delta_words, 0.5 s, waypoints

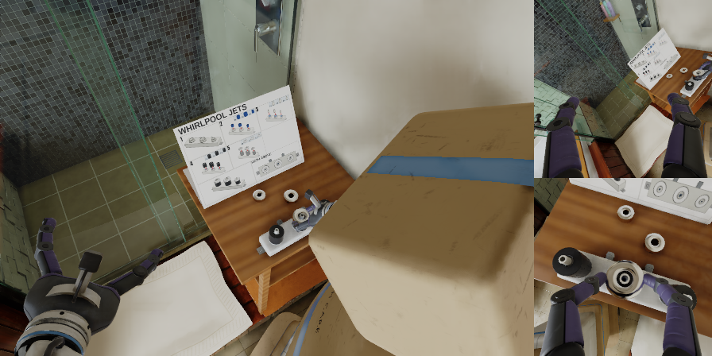R 139 944 504, -41 83 37, 68 0 74, 51, tips 0 -31 145, 0 36 146. L -217 453 197, -12 49 87, 90 42 -12, 126, tips 0 75 146, 0 -74 147. Base. Camera 1036, 2 82 57, 100 -3 0

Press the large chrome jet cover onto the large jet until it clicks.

R down 6 near 1 tipaway 0 close 15t500531488i500452480 L near 1 tipaway 0 B500500500
